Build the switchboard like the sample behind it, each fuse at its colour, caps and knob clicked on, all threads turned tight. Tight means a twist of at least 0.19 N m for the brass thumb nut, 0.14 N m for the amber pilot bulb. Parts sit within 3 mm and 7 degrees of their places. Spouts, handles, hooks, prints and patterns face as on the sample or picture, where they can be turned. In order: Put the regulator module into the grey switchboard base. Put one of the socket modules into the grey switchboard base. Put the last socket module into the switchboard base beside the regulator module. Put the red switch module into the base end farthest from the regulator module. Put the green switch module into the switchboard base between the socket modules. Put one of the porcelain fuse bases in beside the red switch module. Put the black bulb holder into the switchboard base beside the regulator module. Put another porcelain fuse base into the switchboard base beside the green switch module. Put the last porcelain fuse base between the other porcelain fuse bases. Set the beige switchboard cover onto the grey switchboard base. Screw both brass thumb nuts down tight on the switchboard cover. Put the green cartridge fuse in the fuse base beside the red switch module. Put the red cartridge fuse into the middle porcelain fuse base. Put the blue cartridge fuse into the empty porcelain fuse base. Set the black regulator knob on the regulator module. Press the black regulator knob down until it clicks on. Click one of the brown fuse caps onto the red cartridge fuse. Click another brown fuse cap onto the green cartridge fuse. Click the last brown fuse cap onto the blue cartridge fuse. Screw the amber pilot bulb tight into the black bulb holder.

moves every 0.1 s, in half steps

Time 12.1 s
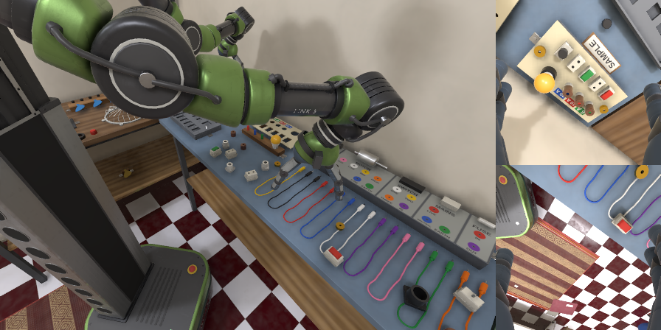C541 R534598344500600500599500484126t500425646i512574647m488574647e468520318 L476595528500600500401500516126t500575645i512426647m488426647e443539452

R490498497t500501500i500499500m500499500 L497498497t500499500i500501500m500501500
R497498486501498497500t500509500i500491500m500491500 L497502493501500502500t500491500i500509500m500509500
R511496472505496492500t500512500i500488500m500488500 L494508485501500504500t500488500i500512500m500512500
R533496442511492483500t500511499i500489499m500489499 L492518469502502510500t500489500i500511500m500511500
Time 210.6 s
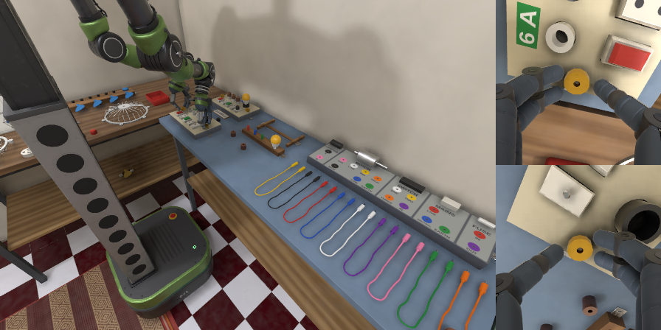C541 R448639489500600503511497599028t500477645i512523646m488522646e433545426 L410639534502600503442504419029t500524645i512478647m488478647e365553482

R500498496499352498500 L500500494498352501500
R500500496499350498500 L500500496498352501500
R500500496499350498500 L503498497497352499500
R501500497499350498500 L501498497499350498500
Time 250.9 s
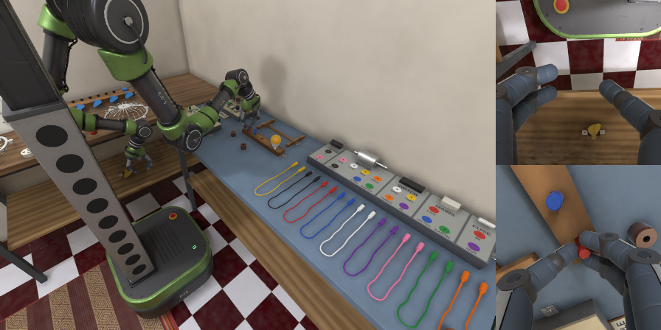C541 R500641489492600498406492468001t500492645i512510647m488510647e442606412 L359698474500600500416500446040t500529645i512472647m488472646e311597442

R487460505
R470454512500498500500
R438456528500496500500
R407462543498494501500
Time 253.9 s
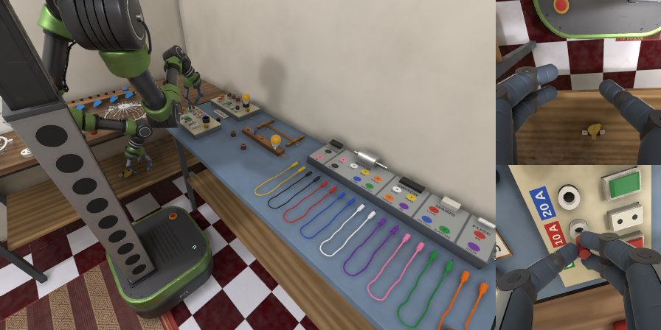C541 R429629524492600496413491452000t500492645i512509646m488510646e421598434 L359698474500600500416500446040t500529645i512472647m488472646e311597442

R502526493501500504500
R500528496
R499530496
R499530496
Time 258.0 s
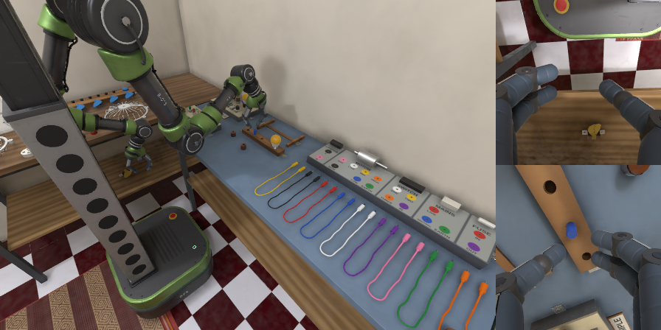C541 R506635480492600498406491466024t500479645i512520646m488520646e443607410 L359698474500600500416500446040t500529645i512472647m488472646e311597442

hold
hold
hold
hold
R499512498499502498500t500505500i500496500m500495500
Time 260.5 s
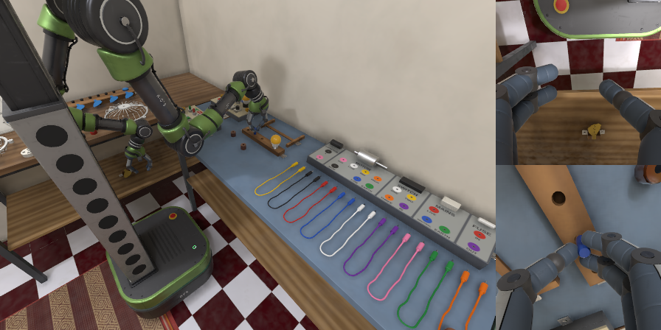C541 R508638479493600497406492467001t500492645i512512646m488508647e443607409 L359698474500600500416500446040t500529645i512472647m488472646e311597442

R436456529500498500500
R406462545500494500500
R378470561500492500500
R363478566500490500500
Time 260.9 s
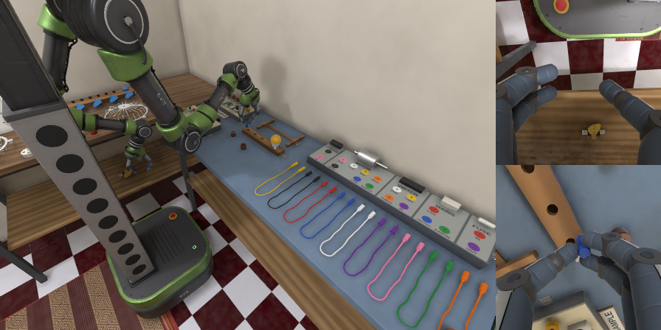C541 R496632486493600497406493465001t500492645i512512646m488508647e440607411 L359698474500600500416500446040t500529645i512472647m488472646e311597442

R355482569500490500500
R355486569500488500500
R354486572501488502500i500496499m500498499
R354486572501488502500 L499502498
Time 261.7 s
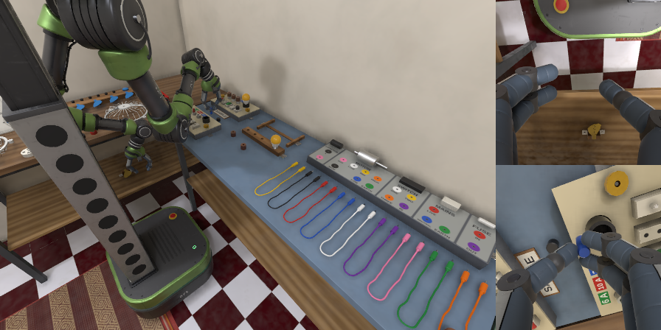C541 R452627508494600496411493455001t500492645i512511647m488508646e429604422 L359698474500600500416500446040t500529645i512472647m488472646e311597442

R391492551500494500500
R418498536501496502500
R452506519
R476512509
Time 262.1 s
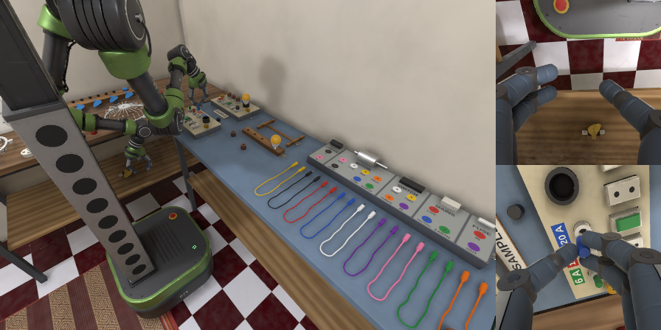C541 R437626516494600496412493452001t500492645i512511647m488508646e424602428 L359698474500600500416500446040t500529645i512472647m488472646e311597442

R492514501
R497514499
hold
R500508496
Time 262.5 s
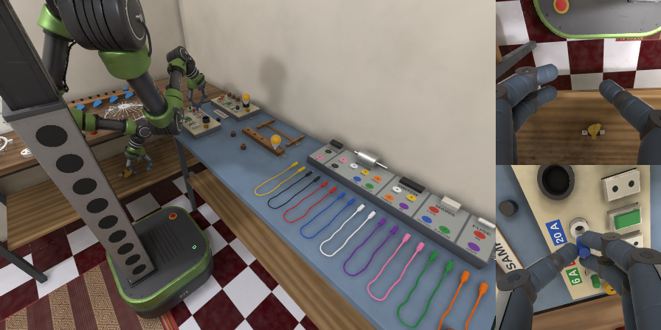C541 R436628516493600496413492452001t500492645i512511647m488508646e424602428 L359698474500600500416500446040t500529645i512472647m488472646e311597442

hold
hold
hold
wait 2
R499508496
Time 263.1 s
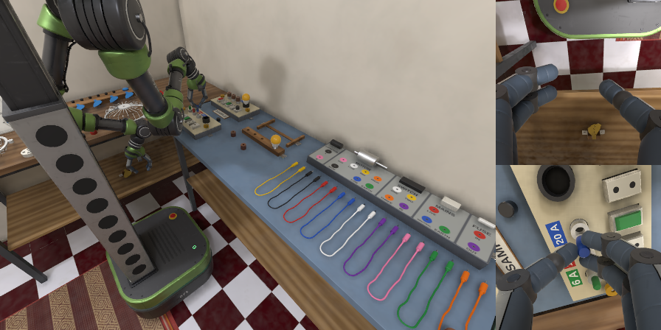C541 R436628516493600496413492452001t500492645i512511647m488508646e424602428 L359698474500600500416500446040t500529645i512472647m488472646e311597442

R499516496i500495498
R499524496
R499528496
R499528496
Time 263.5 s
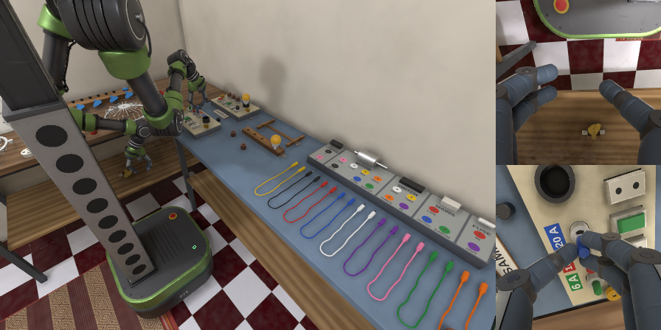C541 R436631516493600496413492452001t500492645i512511646m488507646e424602427 L359698474500600500416500446040t500529645i512472647m488472646e311597442

R499528496
R499526498
R499524498
R499518498
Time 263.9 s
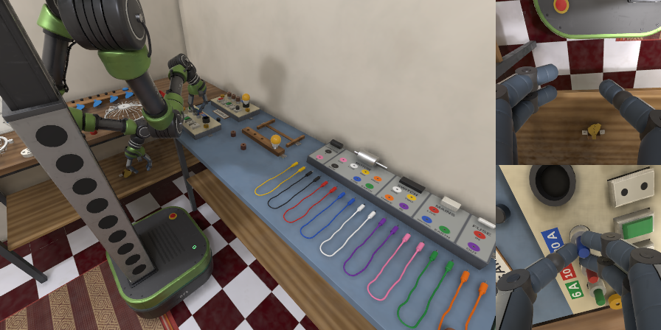C541 R436635516493600496413492452001t500492645i512511646m488507646e424603426 L359698474500600500416500446040t500529645i512472647m488472646e311597442

hold
hold
hold
hold
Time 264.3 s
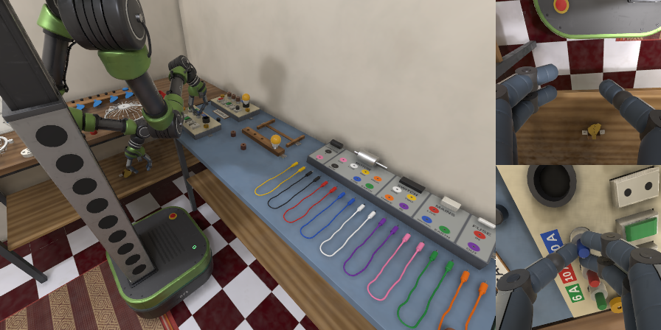C541 R436637516493600496413492452001t500492645i512511646m488507646e424603425 L359698474500600500416500446040t500529645i512472647m488472646e311597442

Rt500502500i500497499m500499500
R500500496499500498500t500501500i500499500
Rt500499500i500501500m500501500
Rt500498500i500502500m500502500
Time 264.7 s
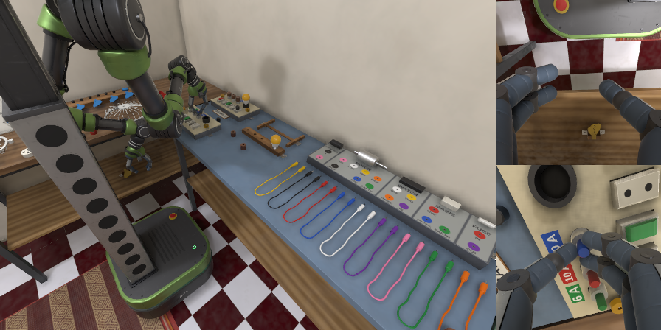C541 R436637516494600496412493452002t500491646i512512647m488508647e424603425 L359698474500600500416500446040t500529645i512472647m488472646e311597442

Rt500497500i500503500m500504500
Rt500496500i500504500m500505500
Rt500487500i500513500m500515500
Rt500483500i500520499m500522499
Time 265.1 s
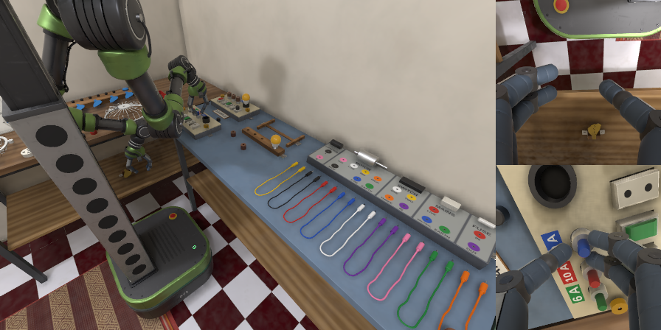C541 R436637516494600496412493452020t500482646i512520647m488517647e424603425 L359698474500600500416500446040t500529645i512472647m488472646e311597442

hold
Ri500505500m500508500
Rm500500501
Ri500496501
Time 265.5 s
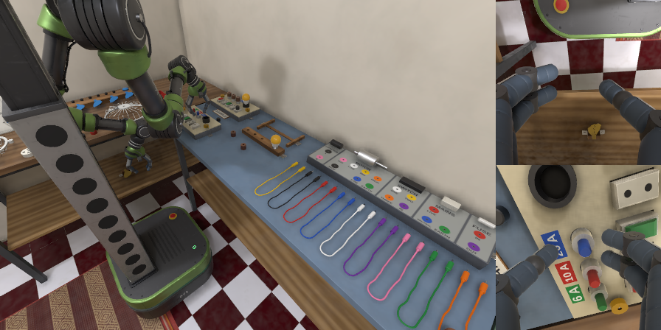C541 R436637516494600496412493452041t500471646i512530646m488529647e424603425 L359698474500600500416500446040t500529645i512472647m488472646e311597442

Rm500498500
hold
R499498498i500499500
R499482498
R499464496503502501500
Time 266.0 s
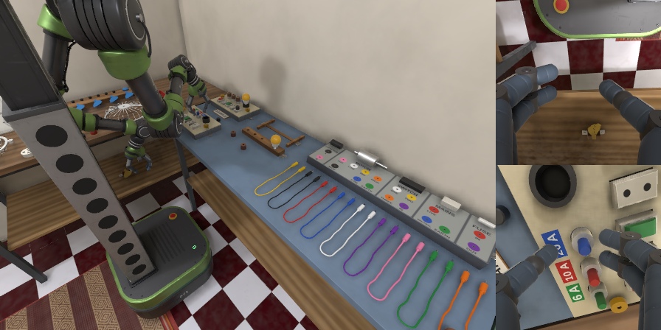C541 R436635516494600496412493452039t500471646i512528647m488528646e424603425 L359698474500600500416500446040t500529645i512472647m488472646e311597442

R500446496511520500500
R502438495522542500500
R506446493540566504500
R510460492557582510500
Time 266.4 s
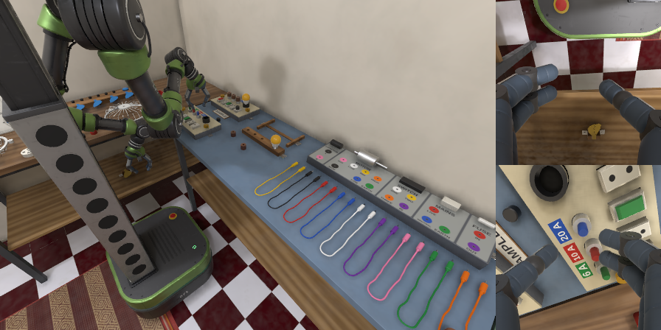C541 R436627516494599510404497472039t500471646i512528647m488528646e423603425 L359698474500600499416500446040t500529645i512472647m488472646e311597442

R516474492567592517500
R521484494571596524500
R526490494568596531500
R526498496565596539500
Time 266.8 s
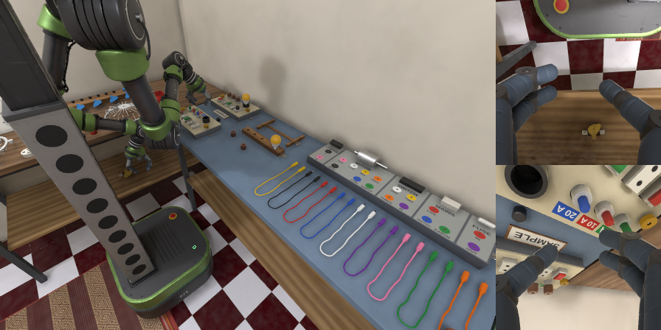C541 R440624516497587549403485520039t500471646i512528647m488528646e424608414 L359698474500600500416500446040t500529645i512472647m488472646e311597442

R527500498558594550500
R527504498553594559500
R528506500545594566500
R528508500539594573500
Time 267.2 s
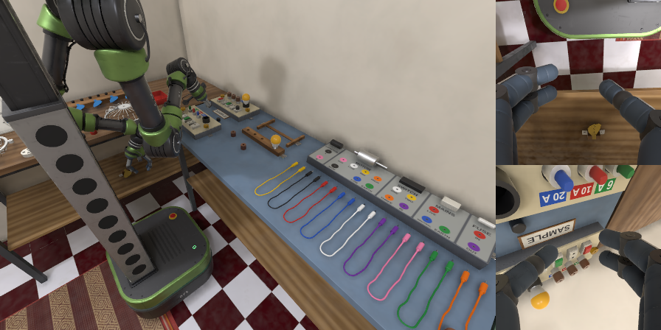C541 R444624517503570572433448554039t500471646i512528647m488528646e425610406 L359698474500600500416500446040t500529645i512472647m488472646e311597442

R528508500531594578500
R528510500526592582500
R526510501521592586500
R527510502517590588500
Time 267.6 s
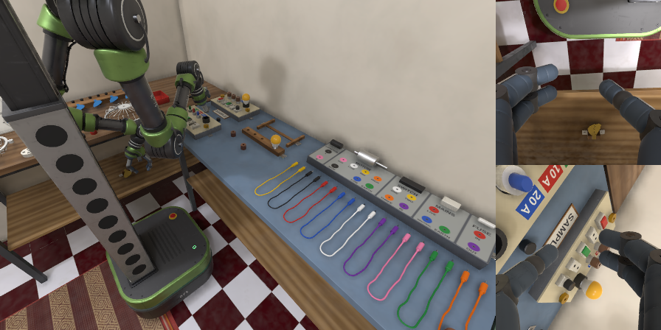C541 R448625518512562577493423563039t500471646i512528647m488528646e427610405 L359698474500600500416500446040t500529645i512472647m488472646e311597442

R527510502513590589500
R527512502509590589500
R525512503504592588500
R525514503497592587500
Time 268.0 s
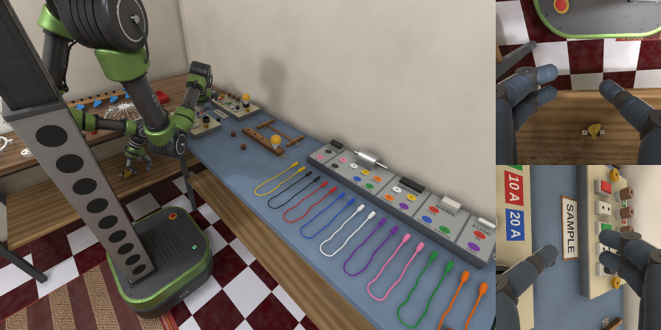C541 R453627519519566573557432546039t500471646i512528647m488528646e430610407 L359698474500600500416500446040t500529645i512472647m488472646e311597442

R523514504488594584500
R521516505477594580500
R519518505467594575500
R519520505456594569500
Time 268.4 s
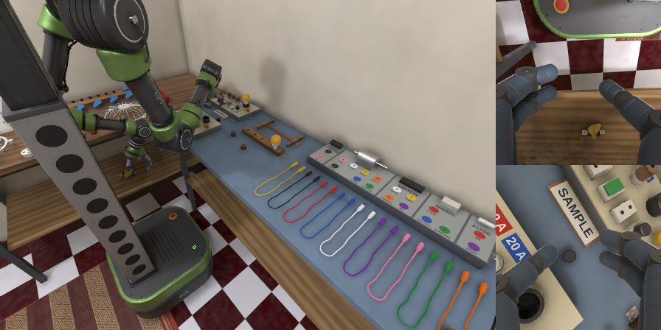C541 R457629520520582554594469512039t500471646i512528647m488528646e433608412 L359698474500600500416500446040t500529645i512472647m488472646e311597442

R516520507443592559500
R514524508432588550500
R509534507429582538500
R506544504436572529500
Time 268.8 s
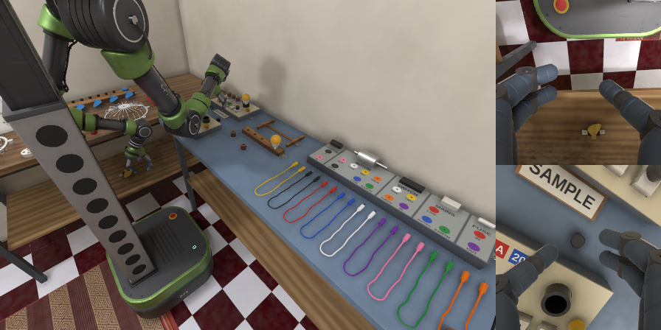C541 R459634520512598513596492472039t500471646i512528647m488528646e439602426 L359698474500600500416500446040t500529645i512472647m488472646e311597442

R503552501455550517500
R499550498476528509500
R499540496
R498526494
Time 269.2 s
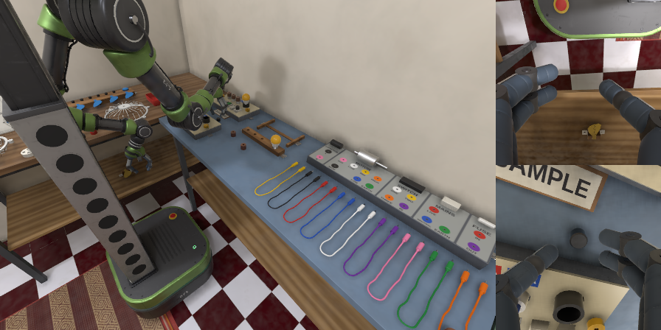C541 R459641520507600497590492457039t500471646i512528647m488528646e441598432 L359698474500600500416500446040t500529645i512472647m488472646e311597442

R499516496
hold
hold
hold
hold
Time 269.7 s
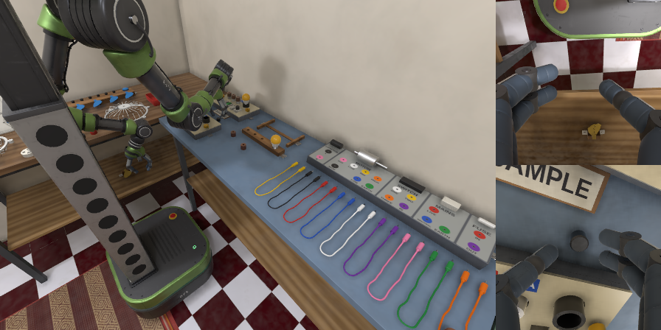C541 R459643520507600497590492457039t500471646i512528647m488528646e441598432 L359698474500600500416500446040t500529645i512472647m488472646e311597442

R498510494t500506500i500494500m500495500
R500520494
R500530494t500506500i500494500
R500532496t500506500i500494500m500495500
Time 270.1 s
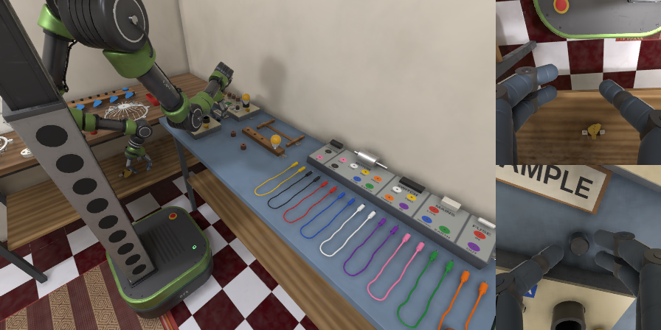C541 R459646520507600497590492457028t500477646i512522647m488523646e441598431 L359698474500600500416500446040t500529645i512472647m488472646e311597442

R499524496t500506500i500494500m500495500
R499514496t500506500i500494500
Rt500506500i500494500m500495500
Rt500506500i500494500m500495500
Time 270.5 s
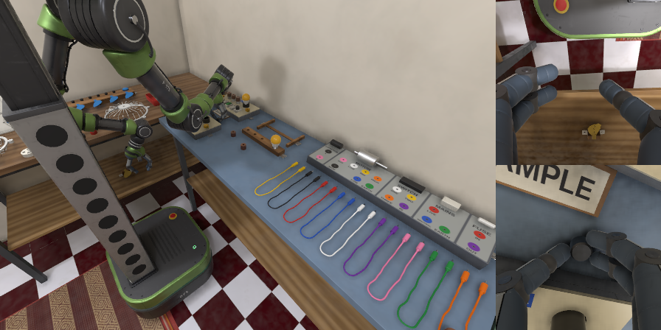C541 R459648520507600497590492457015t500484646i512516647m488518646e441599431 L359698474500600500416500446040t500529645i512472647m488472646e311597442

Rt500503500i500497500m500495500
Rt500500499i500499499m500495500
Rt500509496i500492497m500495498
Rt500522489i500482492m500486494
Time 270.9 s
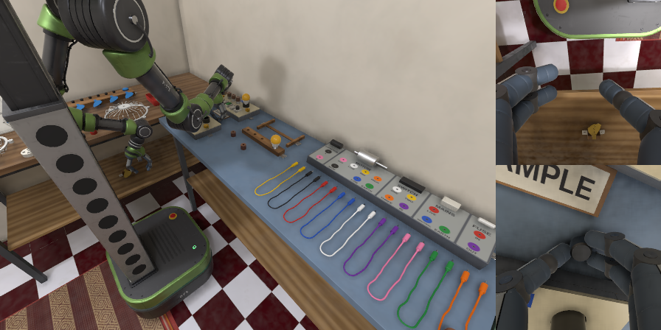C541 R459648520507600497590492457012t500486645i512514647m488515647e441599431 L359698474500600500416500446040t500529645i512472647m488472646e311597442

Rt500532482i500474488m500478489
Rt500529483
Ri500474487m500478489
hold
R499496498t500527485m500477489
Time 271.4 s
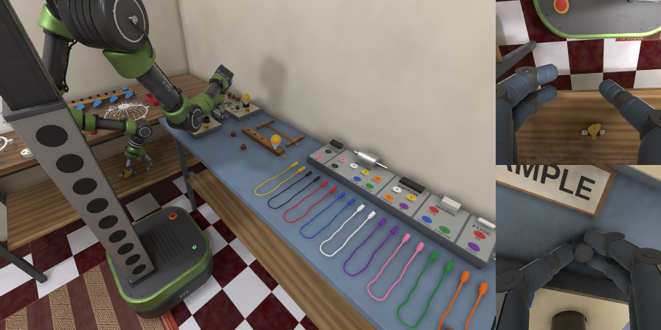C541 R459648520507600497590492457009t500489644i512514647m488515646e441599431 L359698474500600500416500446040t500529645i512472647m488472646e311597442

R499482498t500522489i500478490m500481492
R499460496502498499500
R498438494511486496500
R496426491525470492500
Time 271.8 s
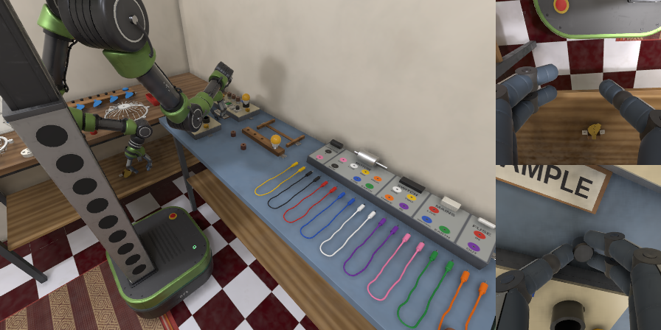C541 R459644520507600498591492458009t500488644i512514647m488515646e441599431 L359698474500600500416500446040t500529645i512472647m488472646e311597442

R492434484547450482500
R489450478566436470500t500524487i500476489m500480490
R485466472570424460500t500527485i500474487m500477489
R481474469567416450500t500530482i500471485m500475487
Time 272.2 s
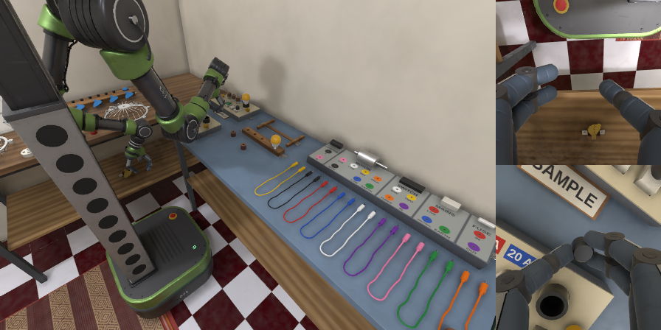C541 R458634518516594530598488485009t500488644i512514647m488514646e437605419 L359698474500600499416500446040t500529645i512472647m488472646e311597442

R479478468555410442500t500529483i500472486
R475482469543408434500t500524488i500476489m500480491
R475484469532408427500t500522489i500478490m500481491
R474486467521408423500
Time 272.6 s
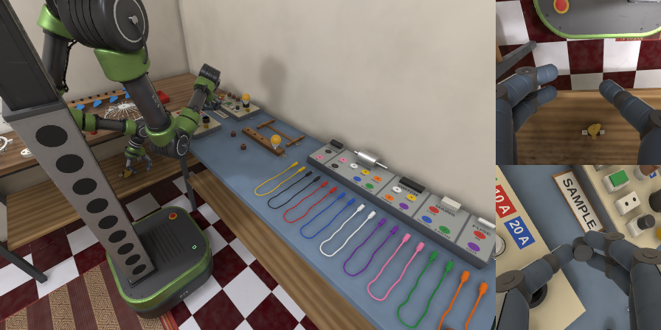C541 R455631514521575563587456524009t500488644i512514647m488514646e431610405 L359698474500600500416500446040t500529645i512472647m488472646e311597442

R474488467511408418500
R474490467501410416500
R475490469494412414500
R475490469488414414500t500525486i500475488m500479490
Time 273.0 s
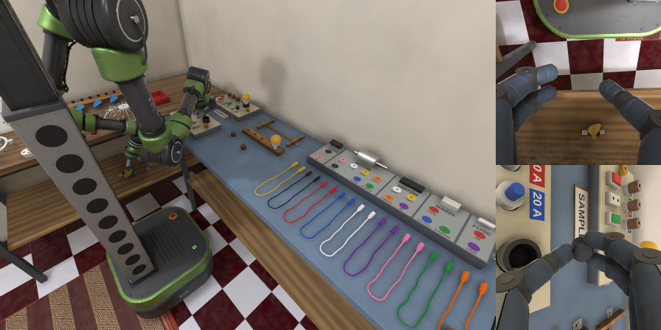C541 R451628510518563576539425553009t500488644i512514647m488514646e428611398 L359698474500600500416500446040t500529645i512472647m488472646e311597442

R476490471486414413500t500528484i500473486m500476488
R476492471483414412500t500531481i500470484m500474486
R476492471479412414500
R478492470475412415500
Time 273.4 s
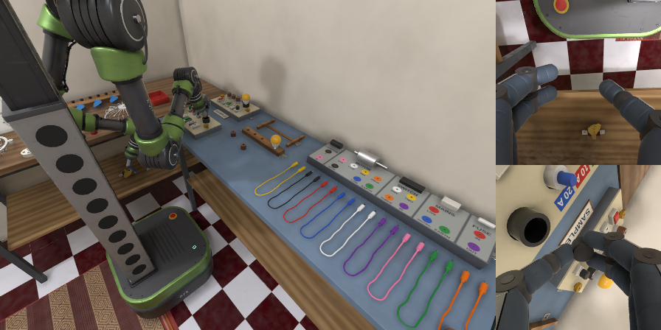C541 R447627506511563577475427563008t500488644i512514647m488514646e425612393 L359698474500600500416500446040t500529645i512472647m488472646e311597442

R478492470471412419500
R478492470466410423500
R476494471460410430500
R476494473454410436500
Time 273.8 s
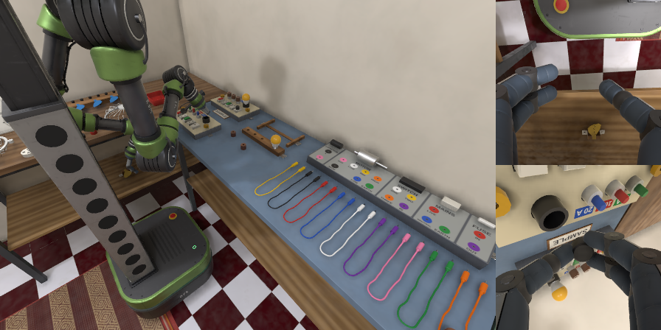C541 R444626501503572569422458547008t500488644i512514647m488514646e425612391 L359698474500600500416500446040t500529645i512472647m488472646e311597442

R477494475448410445500
R478494476447410452500
R480496476444410460500
R480498476442410467500t500528483i500472485m500475487
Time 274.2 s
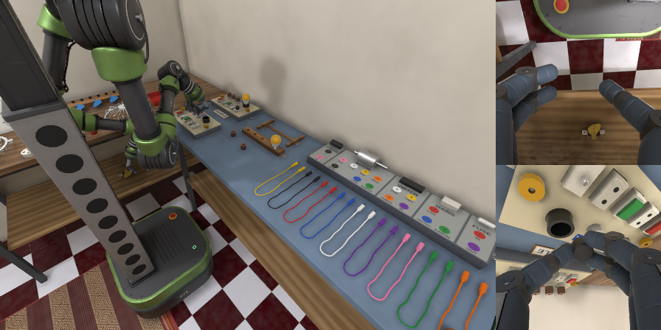C541 R440625497497589546401492510008t500488644i512514647m488514646e424612395 L359698474500600500416500446040t500529645i512472647m488472646e311597442

R478502476439406475500t500523488i500476489m500480490
R478506476439402481500t500521490i500478490m500481491
R478516476443398486500
R481524479451400491500
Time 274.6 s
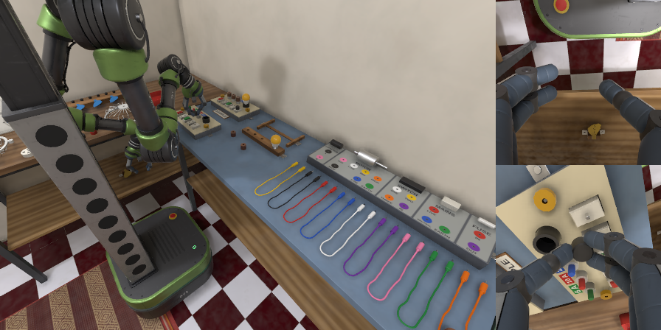C541 R437626493494599512408499460009t500488645i512514647m488514646e424611402 L359698474500600500416500446040t500529645i512472647m488472646e311597442

R485532484468422495500
R491532488482448498500
R497528493
R498520494497488499500
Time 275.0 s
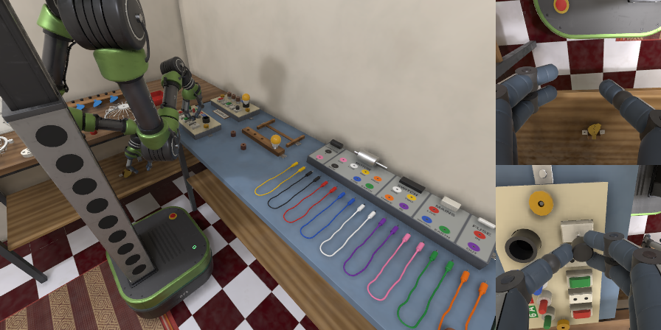C541 R435630491494600495427493432009t500488645i512514647m488514646e424611402 L359698474500600500416500446040t500529645i512472647m488472646e311597442

R499514496500496500500
hold
R499506498
hold
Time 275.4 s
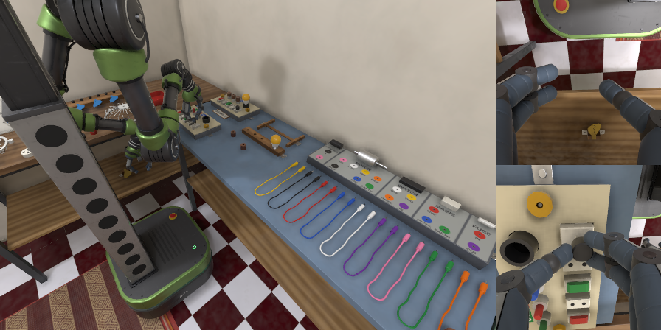C541 R435632491495600495429492430009t500488645i512514647m488514646e424611401 L359698474500600500416500446040t500529645i512472647m488472646e311597442

hold
hold
R500508500497500499500
R503516501
R503526501
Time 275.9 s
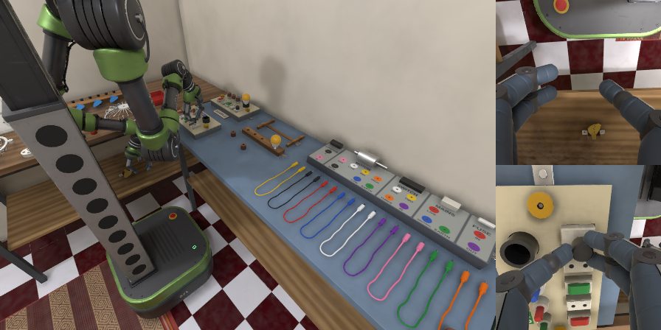C541 R435633491495600494429492430009t500488645i512514647m488514646e424611402 L359698474500600500416500446040t500529645i512472647m488472646e311597442

R502532499497500499500
R499536498
R499536496
R499534496
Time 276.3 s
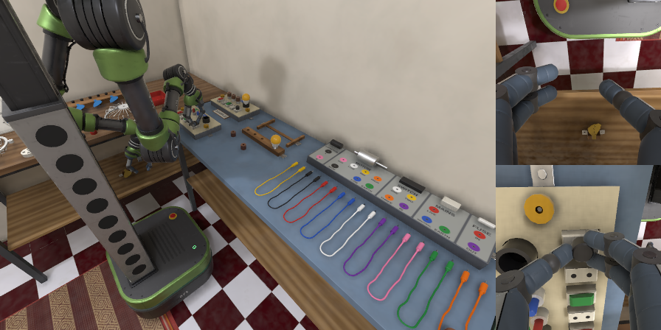C541 R436637492495600493429492430009t500488645i512514647m488514646e424611401 L359698474500600500416500446040t500529645i512472647m488472646e311597442

R499536496t500523489i500477489m500480491
R499536496t500528483i500475488m500479490
R499534496t500530481i500472486m500476488
R498524494t500530481i500471486m500474488
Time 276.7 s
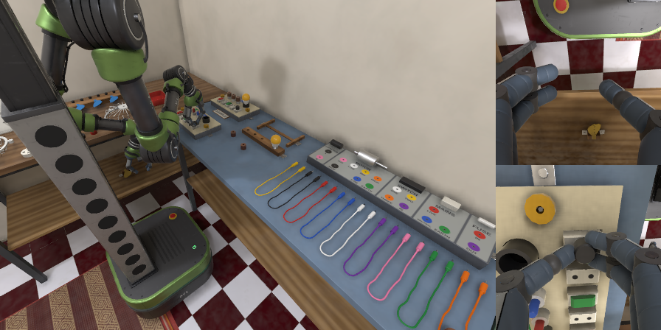C541 R436638492495600494429493430007t500490642i512515646m488515645e424611401 L359698473500600500416500446040t500529645i512472647m488472646e311597442

R498514494t500529482
R498506494
R498498494
R498496494
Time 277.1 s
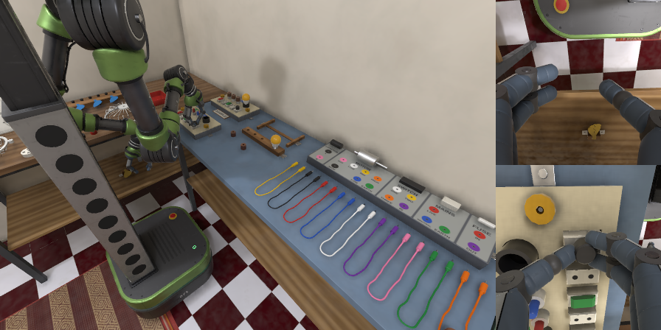C541 R436638492495600493429491430007t500491642i512515646m488515646e424611401 L359698474500600500416500446040t500529645i512472647m488472646e311597442

hold
hold
hold
hold
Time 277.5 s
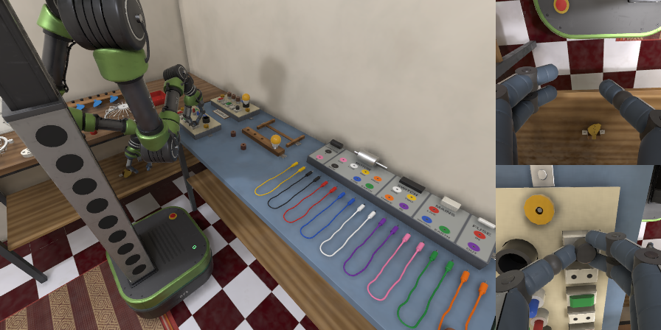C541 R436638491495600493429491430007t500491642i512515647m488515646e424611401 L359698474500600500416500446040t500529645i512472647m488472646e311597442

hold
R497498497i500469485m500473487
hold
hold
R499500498
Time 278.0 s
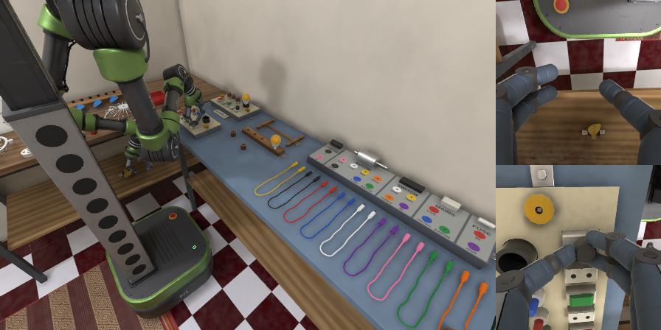C541 R436637491495600493429492430007t500491642i512515647m488515646e424611401 L359698474500600500416500446040t500529645i512472647m488472646e311597442

hold
hold
R499492498
R499484498
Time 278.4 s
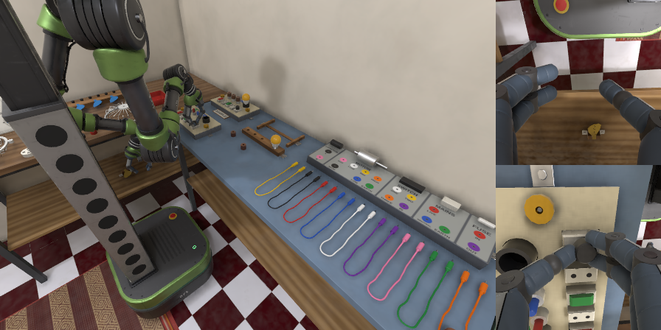C541 R436637491495600493429491430007t500491642i512515647m488515646e424611401 L359698474500600500416500446040t500529645i512472647m488472646e311597442

R499480498
R499482498
R499486496
R499488496
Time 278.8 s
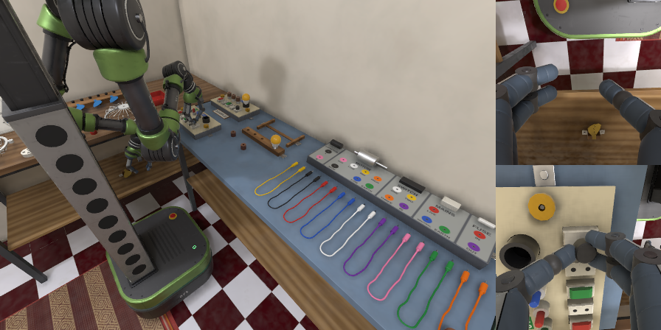C541 R436634491495600493429492430007t500491642i512515647m488515646e424611402 L359698474500600500416500446040t500529645i512472647m488472646e311597442

hold
R497494499
Rt500528483i500469483
hold
